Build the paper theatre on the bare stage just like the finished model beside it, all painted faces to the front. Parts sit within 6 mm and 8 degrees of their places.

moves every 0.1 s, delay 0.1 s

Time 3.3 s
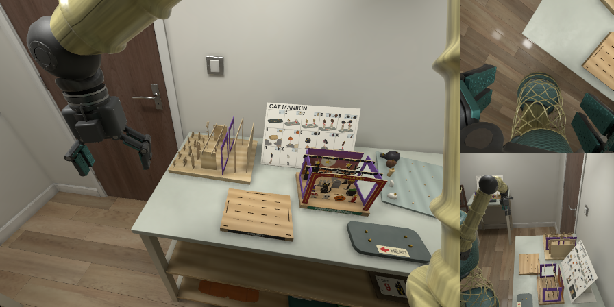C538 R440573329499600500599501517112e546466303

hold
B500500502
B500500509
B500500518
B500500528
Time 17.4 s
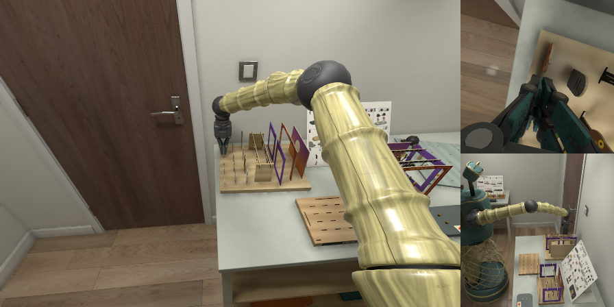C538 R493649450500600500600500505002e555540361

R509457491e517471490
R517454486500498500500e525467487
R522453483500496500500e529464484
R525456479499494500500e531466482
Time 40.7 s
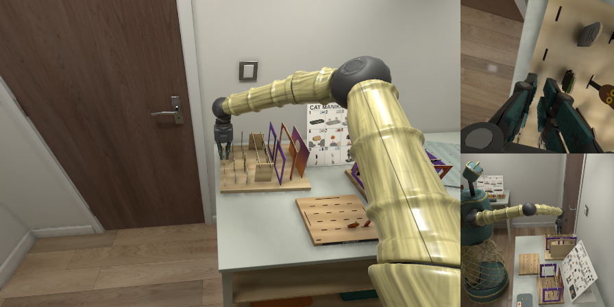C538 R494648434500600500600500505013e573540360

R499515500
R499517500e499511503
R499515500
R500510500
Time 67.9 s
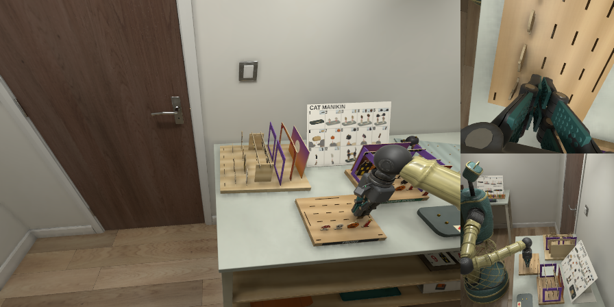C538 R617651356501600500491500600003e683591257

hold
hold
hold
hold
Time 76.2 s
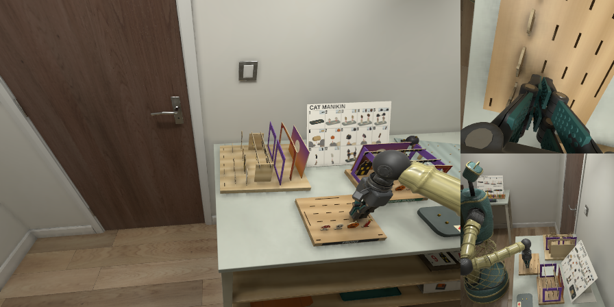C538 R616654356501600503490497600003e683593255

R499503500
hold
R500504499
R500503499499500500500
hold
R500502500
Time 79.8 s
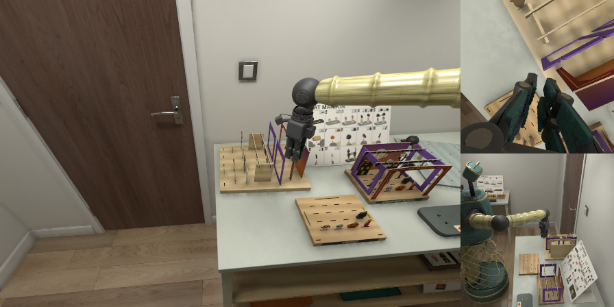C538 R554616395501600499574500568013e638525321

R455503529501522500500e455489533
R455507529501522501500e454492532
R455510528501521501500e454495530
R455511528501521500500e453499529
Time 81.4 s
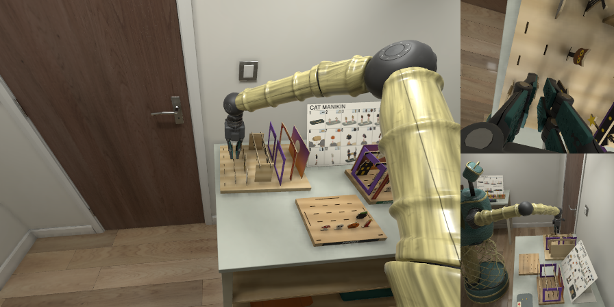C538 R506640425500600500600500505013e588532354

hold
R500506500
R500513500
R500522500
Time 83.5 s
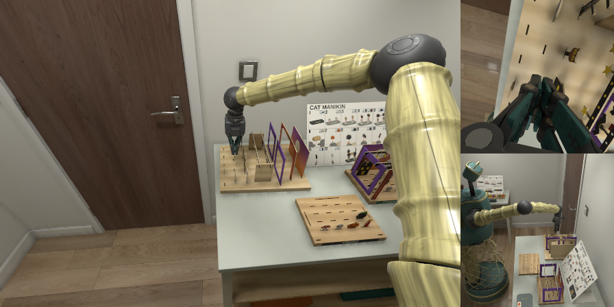C538 R506628425500600500600500505003e590525350

R518470484500494500500e524485484
R532481474500489499500e538488479
R540492467499483500500e546494477
R541498465499478500500e549501477
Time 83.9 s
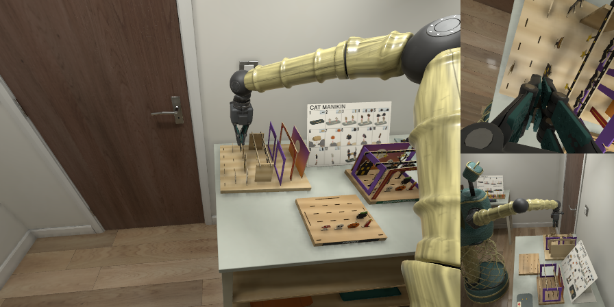C538 R516617417500600501599500517003e605520342

R541502465499475499500e549505476
R541503465499474499500e549508474
R541503465499475500500e548510472
R542503465499475500500e548512470
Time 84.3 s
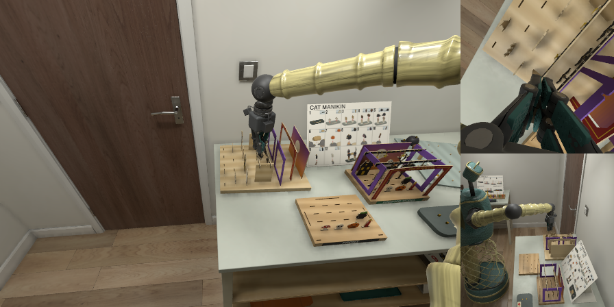C538 R534617402500600501586499551003e626522330

R542506465499474499500e547516469
R541511465499475499500e544519469
R540515465499475499500e543522468
R539516467499475500500e541524467
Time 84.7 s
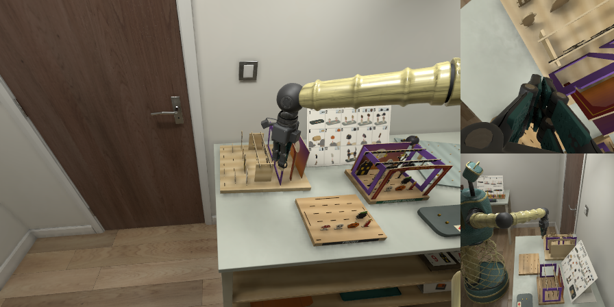C538 R552621387500600501562499579003e646530316

R540518467499476499500e541528465
R540518466499476499500
R540518466499475499500
R539518466499475499500
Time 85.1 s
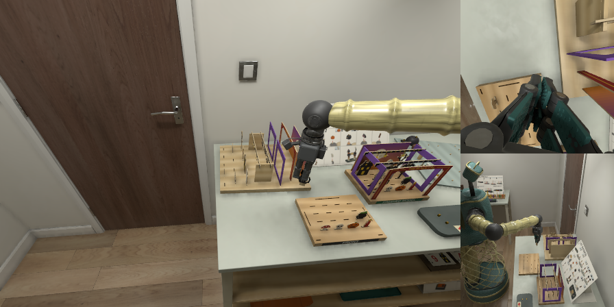C538 R568628373500600501530499595003e663544300

R539517466500477500500
R539518467500479500500
R535523470499484499500
R529528475499490499500
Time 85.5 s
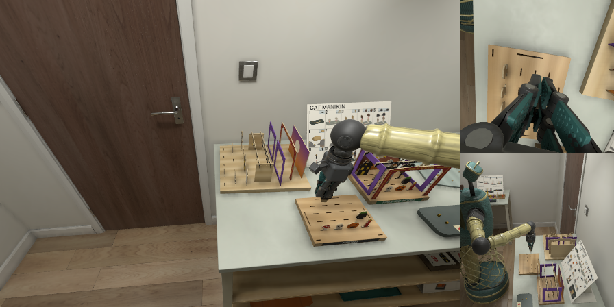C538 R585636359499600501498499600003e677564280

R518527485500495499500
R508524493500498499500
R501515499
R499508500
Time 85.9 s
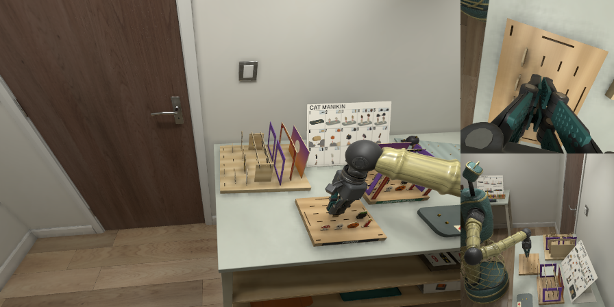C538 R592647353500600501491499600003e679572274

hold
R500500499
hold
R499500500
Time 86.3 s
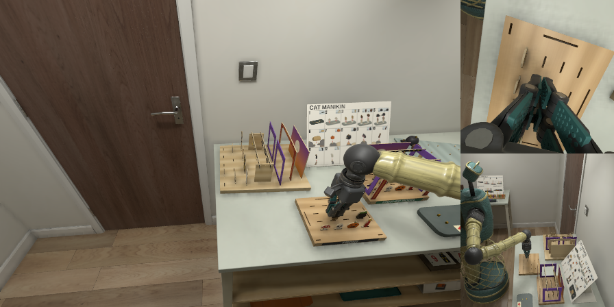C538 R592648353500600501491499600003e680572274

hold
hold
hold
R499499500
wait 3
R499500500
R499502500
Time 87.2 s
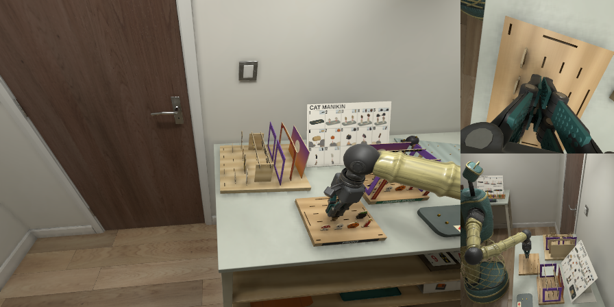C538 R592648353500600501491499600003e680571274

R498504500
R499505500
R499505500
R499505500
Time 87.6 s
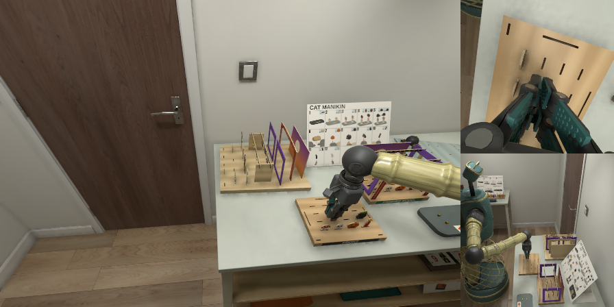C538 R591650354500600500491500600003e679571275

R499505499
R500505499
R500505500
R500505500
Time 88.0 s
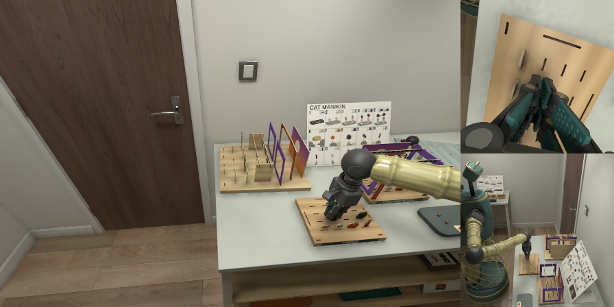C538 R591652354500600501491499600003e679571275

R499504500
hold
hold
R500501499500500500510
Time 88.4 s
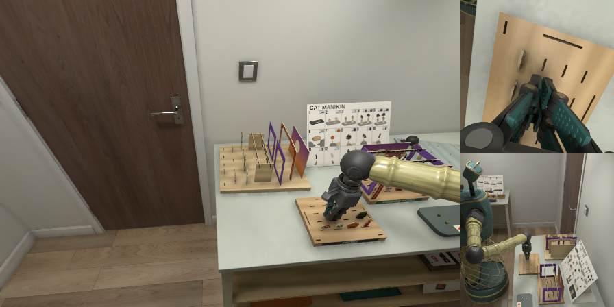C538 R591653354500600501491499600003e679571276

R500501499500500500507
hold
R499500500
R499499500
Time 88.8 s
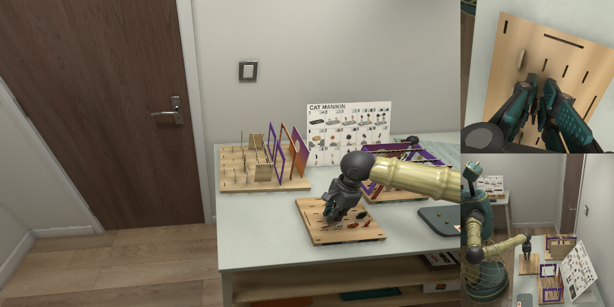C538 R591654353500600501491499600013e679571275

R499492500
R500483500
R500469500
R498458500
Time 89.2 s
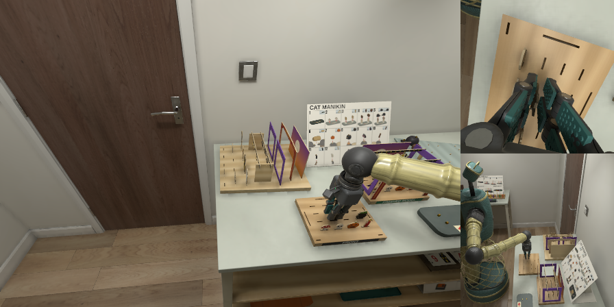C538 R592647353500600501491499600013e680571274

R493456503
R486463508499502500500e494479515
R474474517499507500500
R463487524499513500500
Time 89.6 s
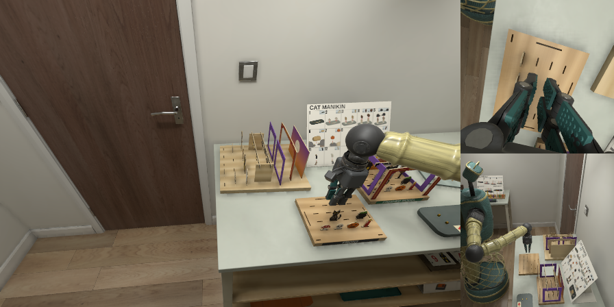C538 R586631357500600500496500600013e677562280

R455493530500519500500
R453496531500523500500
R453497530501524500500e460461551
R453497530501525501500e459469547
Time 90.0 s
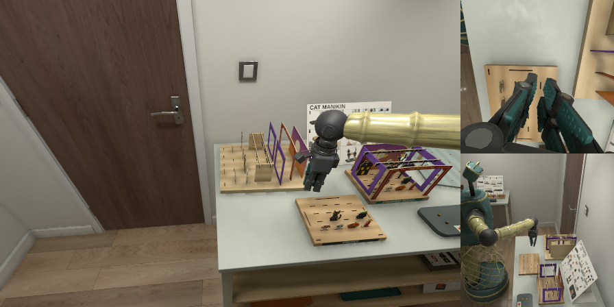C538 R567629370501600500527500596013e661541303

R453497531501525501500e458473544
R453497531501525501500e456476541
R453497530501525501500e454479539
R454497530501525501500e454483536
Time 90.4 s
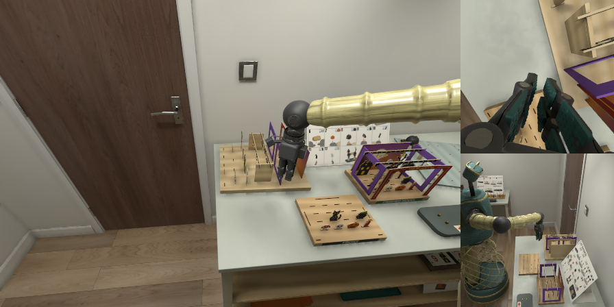C538 R547627383500600500560500580013e641529322

R453497531501525500500e452485535
R453498531501525500500e452488532
R453497531501525501500e452490529
R453497531501526501500e450491527
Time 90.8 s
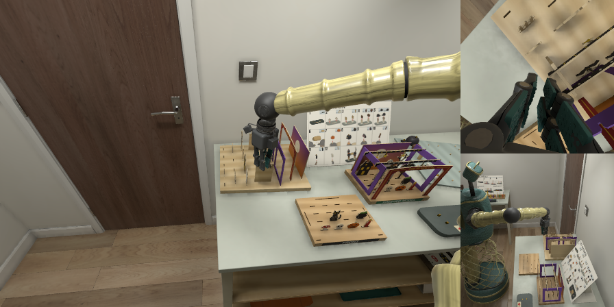C538 R527626396501600500585500553013e619524336

R454498531501526501500e450493525
R453500531501525500500e449497524
R454507531501523500500e449503524
R457516529501519501500e452508522
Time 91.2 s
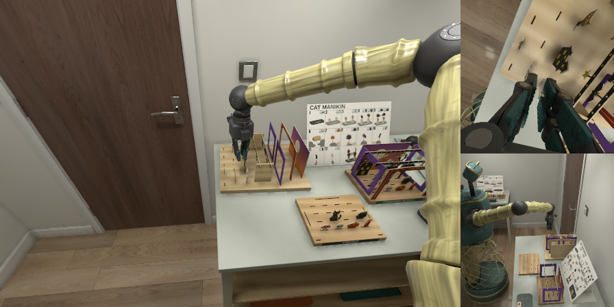C538 R507627409501600500598499519013e597523347

R464527524501514501500e458515521
R473535519501508500500e467521519
R485534511
R494528505501501501500
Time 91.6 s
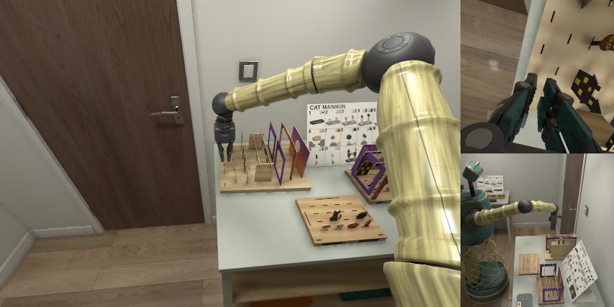C538 R495640417501600499600499506013e582530354

R500515502
R501505500
R500501500
hold
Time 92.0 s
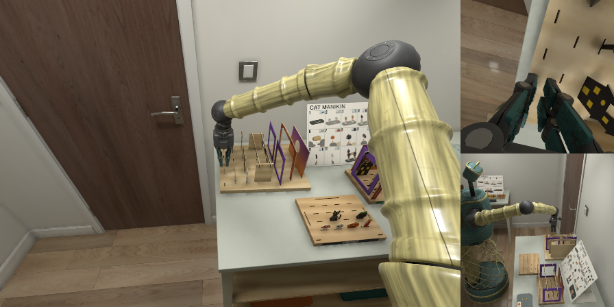C538 R495644418500600500600500505013e581532355

hold
hold
R500506500
R499514500500501500500
R499522500e497512505
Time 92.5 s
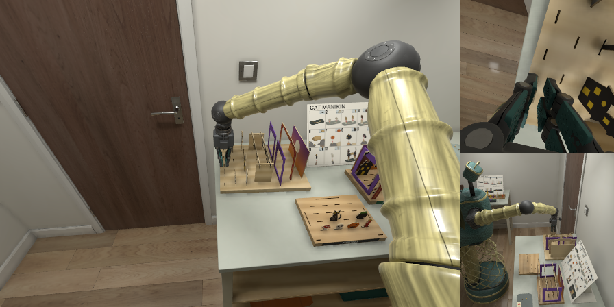C538 R495646418500600500600500505013e580533356

R500525500e497514506
R501521500e497512505
R500514500e497507503
Re499503501
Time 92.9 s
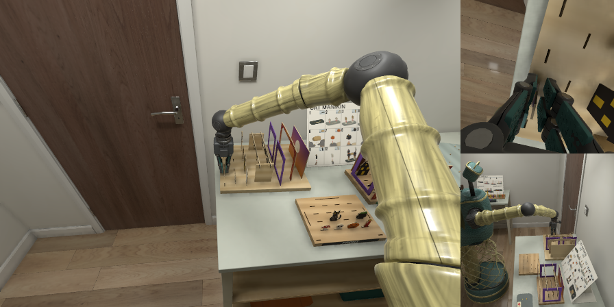C538 R495655418500600500600500504013e579538358

R500501499500500500487
hold
R500500500
hold
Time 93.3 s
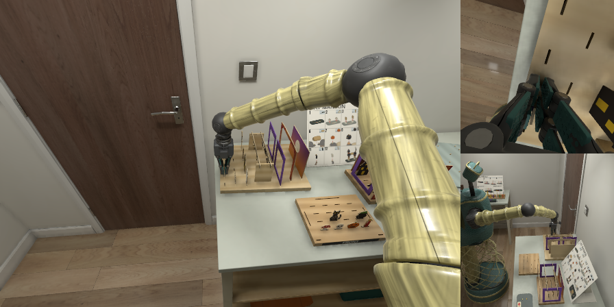C538 R495656418500600500600500504003e579538358

R499499500
R500492500
R500483500
R500470500e505485494
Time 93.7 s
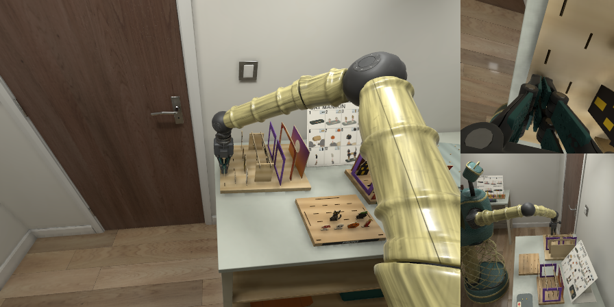C538 R495653418500600500600500504003e580536357

R501460498e508481491
R508459493500498499500e517478487
R517462486500496499500e524478485
R526464480500491500500e534479481
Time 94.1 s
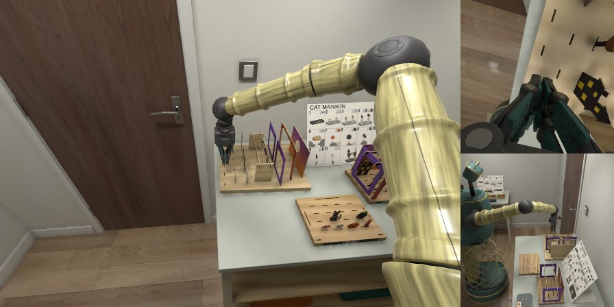C538 R498636415500600501600500507002e587527352

R532469475499486500500e541483478
R538479471499480500500e546490477
R542489468499475499500e550497477
R544497465499473499500e552503476
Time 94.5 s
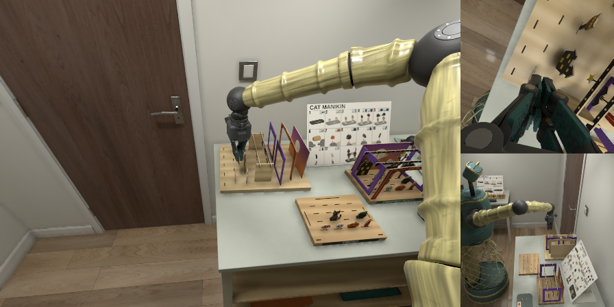C538 R514626403500600501594500535002e607522342

R544500465499473500500e550506475
R545502465499472500500e551509472
R544504466499472499500e550512471
R544509466499472499500e547516471
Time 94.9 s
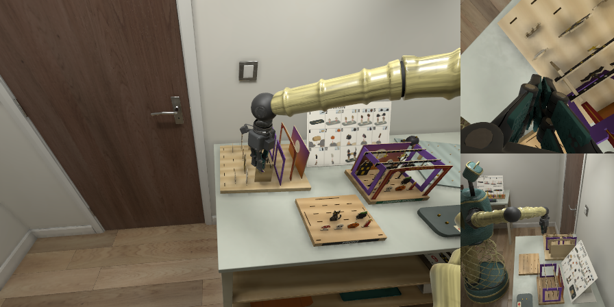C538 R533627388499600501572500569002e629526330

R543513467499473499500e546518470
R543515467499474499500e545521468
R543516466499474499500e544524466
R543516466499473499500e543526463
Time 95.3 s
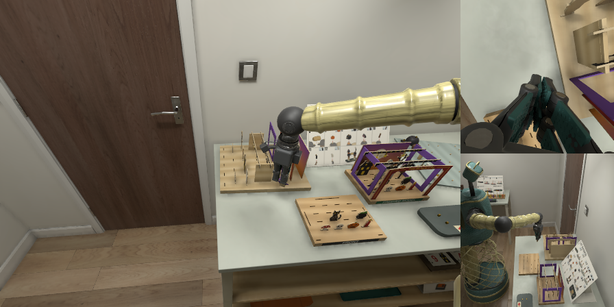C538 R551633374500600501540500592002e648535316

R543516467499473499500e542529460
R543516467499474500500
R541516468500477500500
R539520469500482499500
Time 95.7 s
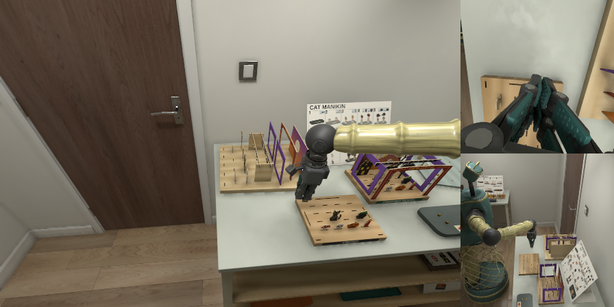C538 R569640360499600501503499600002e667549297

R534523473499487499500
R521523483499493499500
R509521493
R501514499
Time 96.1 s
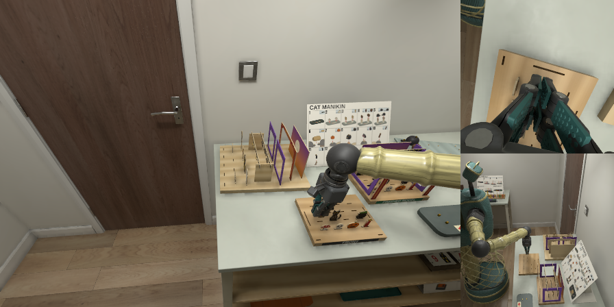C538 R579649352499600500491500600002e674560286

R499507500
R499502499
hold
hold
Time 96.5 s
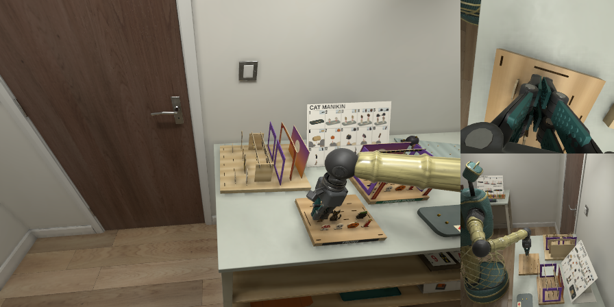C538 R579651352500600500491500600002e674560287

hold
hold
R499501500500499500500
R499503501
R499504501
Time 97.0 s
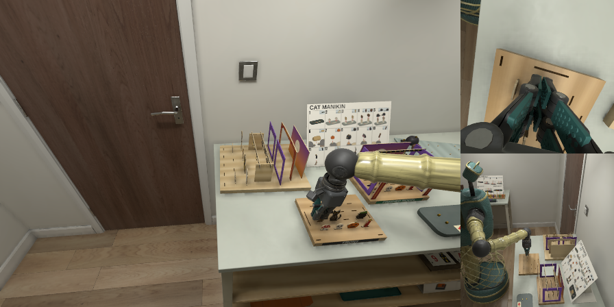C538 R579652352500600500491500600002e673560287

R500504500
R500505499
R500505499
R499505500
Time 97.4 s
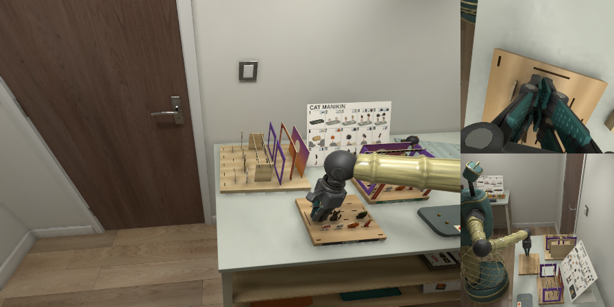C538 R579654353500600500490500600002e673560288

R499505500
R499505500e500504501
R500505500
R500503500
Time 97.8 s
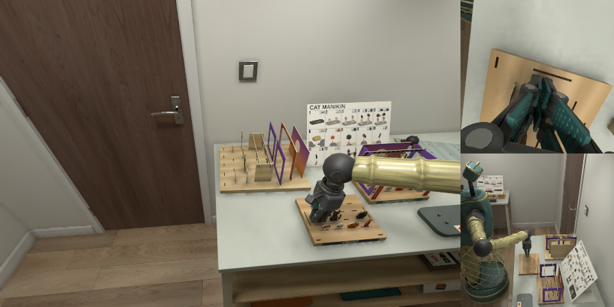C538 R579656353500600500490500600002e673560289

R499500500
hold
hold
hold
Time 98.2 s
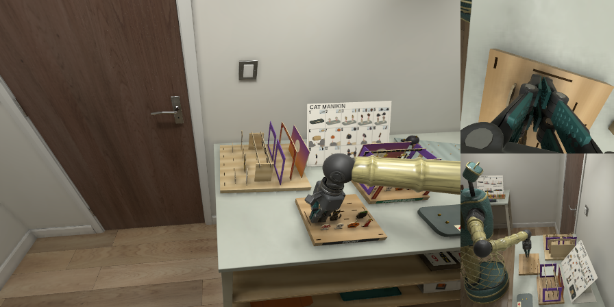C538 R579656353500600500490500600002e673560289

hold
hold
R500500500500500500510
R500500500500500500507
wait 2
R499499500
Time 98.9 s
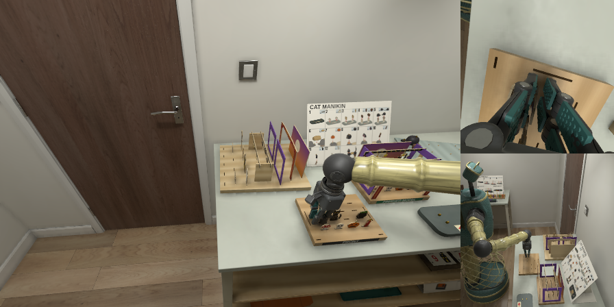C538 R579656353500600500491500600013e673560289

R499492500
R499483500
R499470499
R499460500
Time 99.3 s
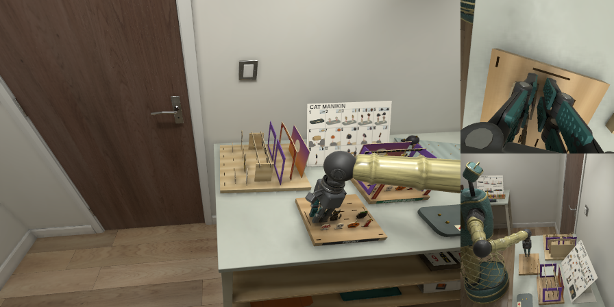C538 R579651353500600500491500600013e674560286

R494459507500501500500
R488463517500503500500
R481467527500508499500e480467528
R476469534500513499500e475464534
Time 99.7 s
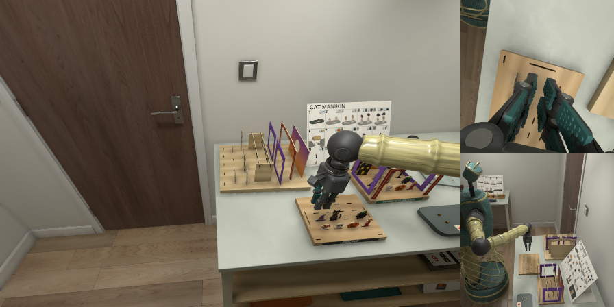C538 R576634357500600501494499600013e670551291

R474468538500517500500
R474468538500520500500
R473471538500522500500
R472476540500523500500
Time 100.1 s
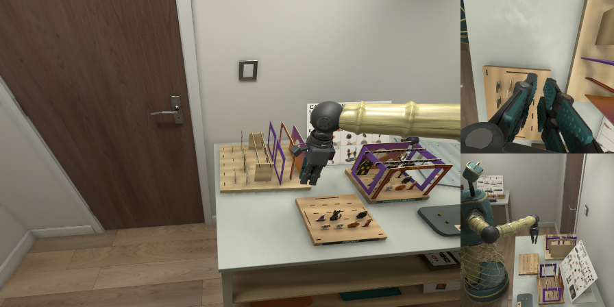C538 R565621374500600500521500598013e656534306

R471484543501524500500e463475533
R470492544501525500500e462482534
R469498545501526501500e459485535
R469499546501525501500e458487534
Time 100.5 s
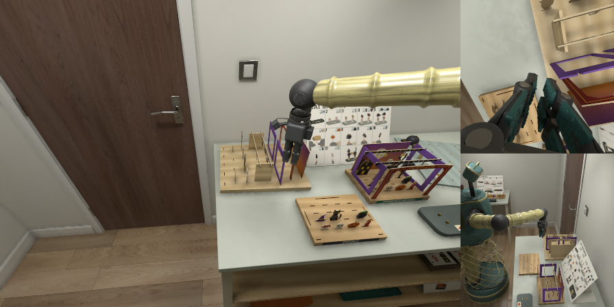C538 R552615392500600499555500584013e638524321

R469501545501525500500e457491533
R469503545501526500500e455494532
R470508545501526500500e455498531
R470512545501526500500e455502530
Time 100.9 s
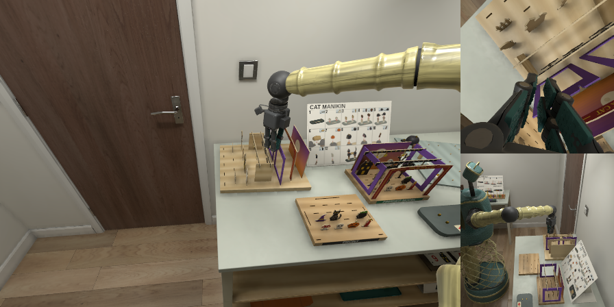C538 R539615412500600499582501557013e619522335

R470515544502525500500e455506529
R471515545502525500500e454509528
R471515544501523500500e454513527
R471516543501520500500e454517526
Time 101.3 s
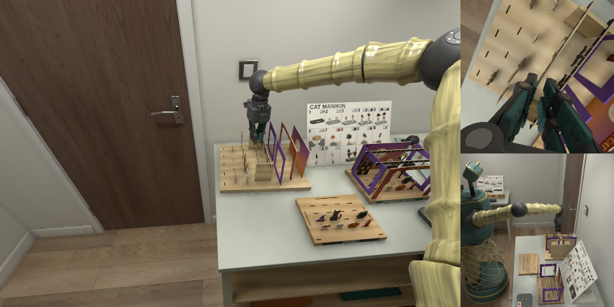C538 R526621431500600499597500523013e598526348

R476521536501514500500e461520522
R484527526501507500500e471521517
R492528515502503500500e485518511
R499523505
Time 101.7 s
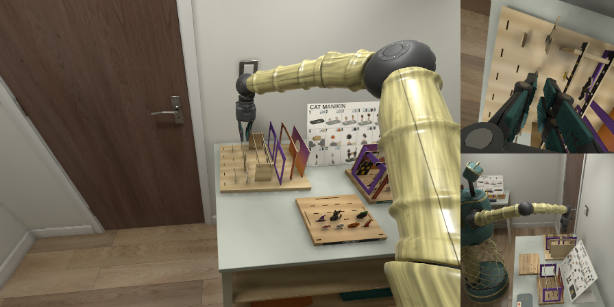C538 R517631445500600499600500505013e584534356

R501513500
R502505499
hold
hold
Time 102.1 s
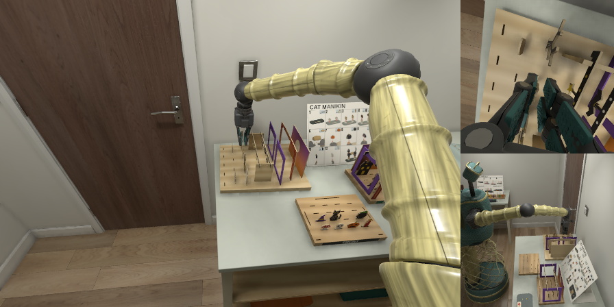C538 R517636446500600500600500505013e584536356

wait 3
R500500499
hold
hold
R500500500
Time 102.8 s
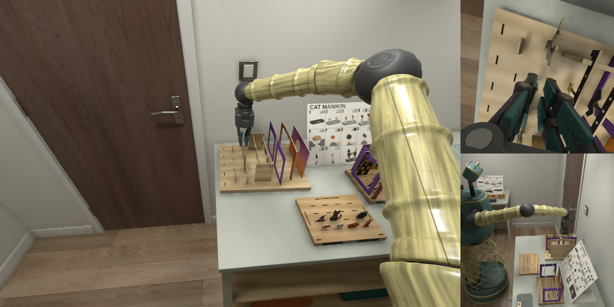C538 R517636446500600501600500505013e585536356

hold
R500503500
R500509499
R500518499
R500526499
